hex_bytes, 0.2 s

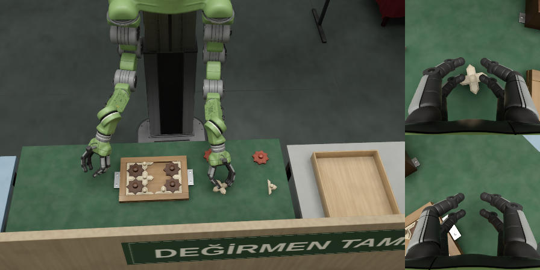R -376 1566 889, -30 79 -54, -87 0 49, 28, tips 18 -22 146, 18 22 146, -18 22 146, -18 -22 146. L 169 1615 870, 17 75 -64, -97 0 -26, 28, tips 18 22 146, 18 -22 146, -18 -22 146, -18 22 146. Base. Camera 1674, 4 82 57, 100 -5 0

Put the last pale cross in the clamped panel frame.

800800800800800800C6D8008008008008008008008008008008008007B6802853800800800D868007CC8008008418018008358008007CC801800800800
